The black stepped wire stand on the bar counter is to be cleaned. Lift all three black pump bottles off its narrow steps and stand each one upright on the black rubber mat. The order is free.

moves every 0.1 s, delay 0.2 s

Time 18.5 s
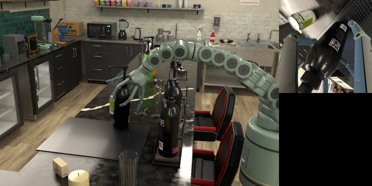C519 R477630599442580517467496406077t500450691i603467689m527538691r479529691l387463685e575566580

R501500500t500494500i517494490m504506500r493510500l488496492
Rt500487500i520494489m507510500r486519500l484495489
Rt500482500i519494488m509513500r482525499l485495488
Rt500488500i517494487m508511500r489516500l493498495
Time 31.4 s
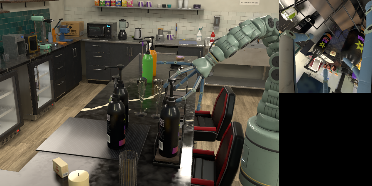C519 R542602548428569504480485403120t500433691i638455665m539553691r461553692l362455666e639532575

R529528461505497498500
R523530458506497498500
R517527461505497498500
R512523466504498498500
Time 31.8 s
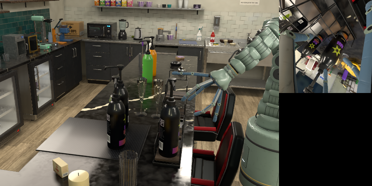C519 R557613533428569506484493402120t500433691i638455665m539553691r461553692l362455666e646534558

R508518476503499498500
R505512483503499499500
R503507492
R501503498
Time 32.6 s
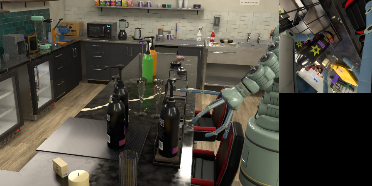C519 R562623519429570510486500401120t500433691i638455665m539553691r461553692l362455666e646538544

R470502504500500502500
R462502504500500503500
R459501505
R461501506500500502500
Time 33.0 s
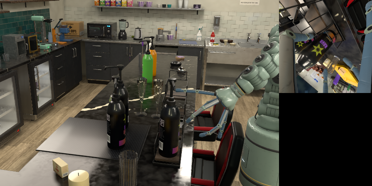C519 R553623521428569510486500401120t500433691i638455665m539553691r461553692l362455666e639540542

R468500505500499502500
R475500503
R483500502
R490500501
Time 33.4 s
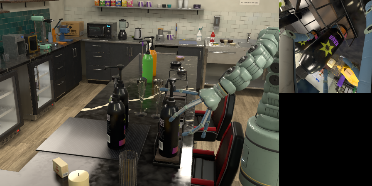C519 R538624523427568511486500401120t500433691i638455665m539553691r461553692l362455666e629542542

hold
R499500500500500501500
hold
hold
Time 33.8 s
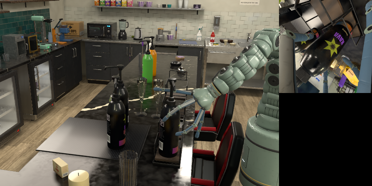C519 R534624523427567510487500401120t500433691i638455665m539553691r461553692l362455666e627543542

R498499501t500503500m498497500r501498500e497500504
R497499502t500509500m495493500r505493500
R497500501t500512500m493490500r507490500
Rt500509500m493490500r507490500
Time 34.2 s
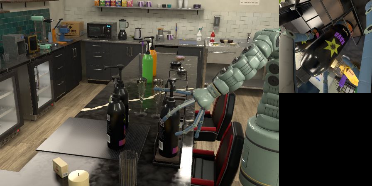C519 R533624523426567510486500401117t500435691i638455665m538552691r462552692l362455666e626543543

Rt500505500m493490500r507490500
Rt500504500m493490500r507490500
Rt500508500m493491500r507490500
Rt500512500m497496500r503496500
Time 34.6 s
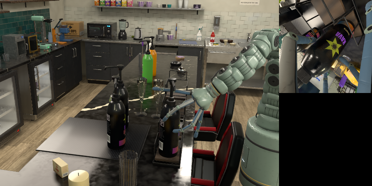C519 R533624523426567510486500401088t500446691i638455665m529539691r471540692l362455666e626543543

Rt500505499i499500501m497496499r503496499
Rt500518496i494502506m490486496r510486496l506502506
Rt500531492i491503508m483476493r518476492l509503508
Rt500537490i491503508m481474492r519474491
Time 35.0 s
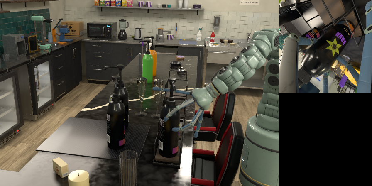C519 R533623523426567510486500401080t500449692i638455666m526536691r474536692l362455666e626543543

R501498500t500538490i491503507m481474492r519474491l509503507
R502492500500500498500i491503507l509503507
R502482499499500496500i491503507l509503507
R501468500499500497500i490503506l510503506
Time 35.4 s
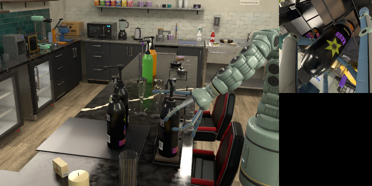C519 R533623523427567510486500401077t500450691i626459676m525534691r475534691l374459676e625542544

R501457501500500498500i492503505l508502505
R503454500i494502504m482475492l507502504
R502460499i492503504r518475492l508502504
R501471500i495502503m483475492l505502503
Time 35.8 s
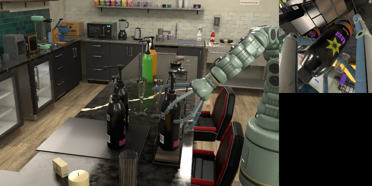C519 R534611523431572509486500401076t500450691i615463684m524533691r476533691l385463684e625537550

R500481499l505502502
R501490500i496501501m483475492l504501502
R501495500i498501501m483475492
R501497500500500500500i497501501m483475492r517475492l504501501
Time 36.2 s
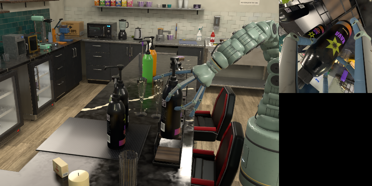C519 R533601523431572509486500401076t500450691i609465687m524533691r476533691l393465688e626534551

Ri497501501m483475492r517475492
hold
R500496499m484475492r517474492
R494493496500501499500m484475492r517474492
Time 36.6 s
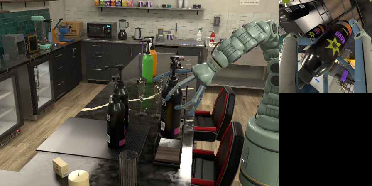C519 R533601523431572509486500401076t500450691i604466689m524533691r476533691l398467689e626534551

R487489493499502497500m484475492r517474492
R477484494498503497500m484475492r517474491
R471481500499504497500m484475492r517474491
R467478510500503498500m484475492r516474491
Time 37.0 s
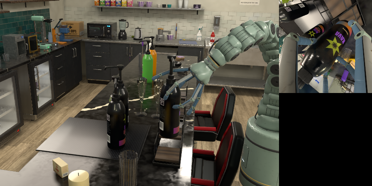C519 R529599521434574510484499401076t500450691i603467689m524533691r476533691l398467689e620536547

R466476520501502500500m484474492r516474492
R468478533501500501500m484474492r516474491
R471482542501497502500m484474492r516474491
R475488549501495502500m484474492r516474492
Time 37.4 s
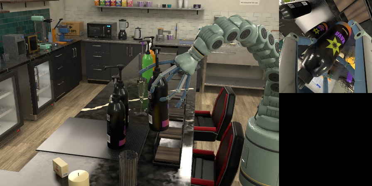C519 R515590527437577512481499402076t500450691i603467689m524533691r476533691l398467689e609540542

R479495553501493501500m485474492r516474492
R480503552501490500500m485474492r516474492
R481510550500487499500m485474492r516474491
R484516546500484500500m485474492r516473491
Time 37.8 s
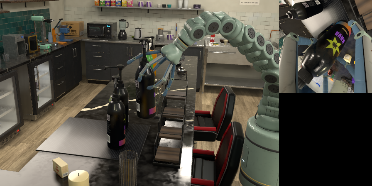C519 R504588548436576507489500401076t500450691i603467689m524533691r476533691l398467689e603541558

R486521540500483501500m485474492r515473492
R489528530500483501500m485474492r515473491
R491536521500485501500m485474492r515473491
R495543512500488501500m486474492r515473491
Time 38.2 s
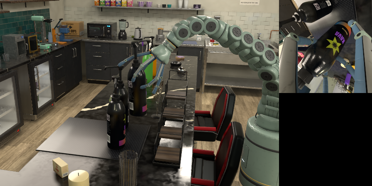C519 R497597566437577492512499401076t500450691i603467689m524533691r476533691l398467689e597547577

R499547505500491501500m486474492r515473492
R502546499500494501500m486474492r515473492
R503540497500497500500m486474492r515473492
R504529497m486474492r514473492
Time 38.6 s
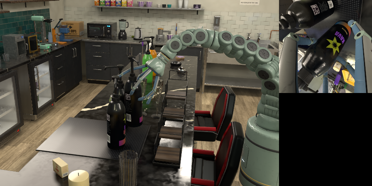C519 R494617569438576481529499404076t500450691i603467689m524533691r476533691l398467689e595556589

R503520499500500500500m486474492r514473491
R501507500m486474492r514473491
Rm486473492r514473491e502504501
Rm487473492r514473492
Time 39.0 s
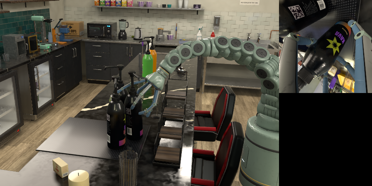C519 R495629569438576480530499405076t500450691i603467689m524533691r476533691l398467689e595559591

R501500499m487473492r514473492
Rm487474492r513473492
R501501500m487473492r513472492
R500503500m487473492r513472492
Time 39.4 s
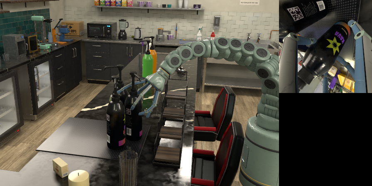C519 R495629569438576480530499405076t500449691i603467689m524533691r476533691l398467689e595560591

R500505500m487473492r513472492
R501498500m487473492r513472492
R501497499m488473492r512472492
Rm488473492r512472492
